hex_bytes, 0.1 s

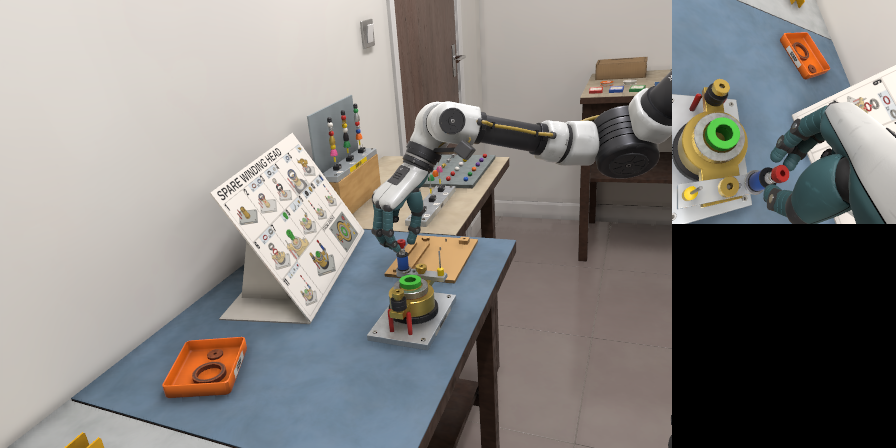R 66 440 983, 0 100 1, -90 1 -44, 21, tips 15 29 124, 23 65 126, 6 65 126, -10 40 66, -21 39 59. Base. Camera 567, -5 37 93, 99 13 0

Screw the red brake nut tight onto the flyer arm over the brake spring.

7F98037FD8028065B1E178008147FB8007ED8008007ED800800800800800800800800800800
